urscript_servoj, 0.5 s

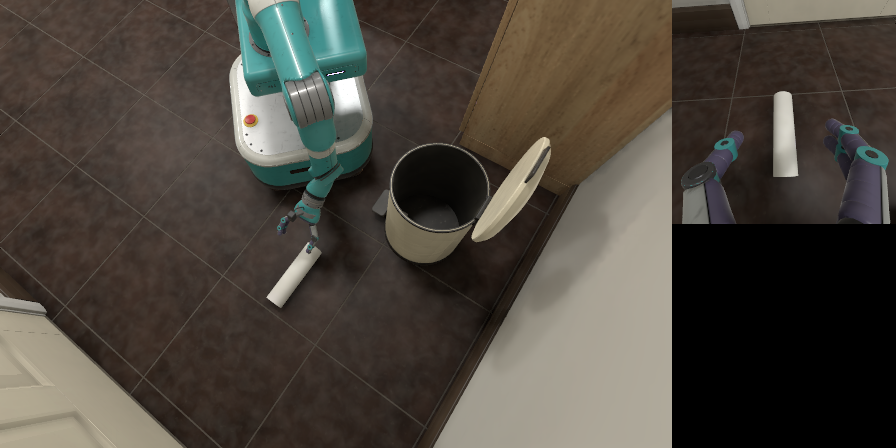R joints -9 95 90 68 -61 112, 478 -76 219, 53 -54 -65, -72 -69 0, 82, tips 0 -49 122, 10 48 123, -10 47 123. Torso joints 180. Camera 825 66 1230, -34 -2 -94, 17 98 -8
servoj([-0.1553, 1.6653, 1.5634, 1.1856, -1.0657, 1.9512])
rq_move(58)
set_thumb([0.000, -0.049, 0.122])
set_index([0.010, 0.048, 0.123])
set_middle([-0.010, 0.047, 0.123])
set_torso([0.180])

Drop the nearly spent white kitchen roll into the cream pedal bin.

servoj([-0.1551, 1.6536, 1.5777, 1.1837, -1.0675, 1.9549])
set_thumb([0.000, -0.048, 0.122])
set_index([0.010, 0.048, 0.122])
set_middle([-0.010, 0.048, 0.123])
set_torso([0.137])
